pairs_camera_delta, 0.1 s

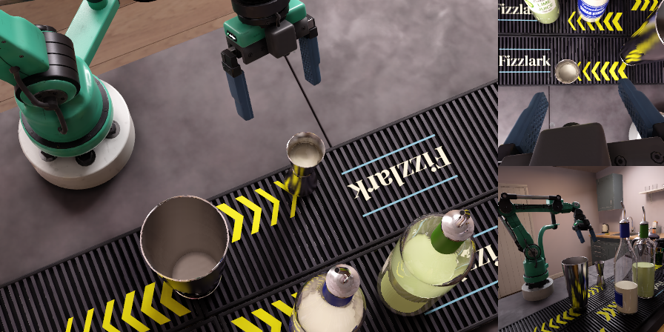R 31 -81 879, 18 75 64, -84 46 -30, 76. Camera 1026, -1 -34 -94

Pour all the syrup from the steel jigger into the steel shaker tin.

position x=+10 y=-1 z=+34 rotation rx=-4.9 ry=+5.8 rz=+5.4
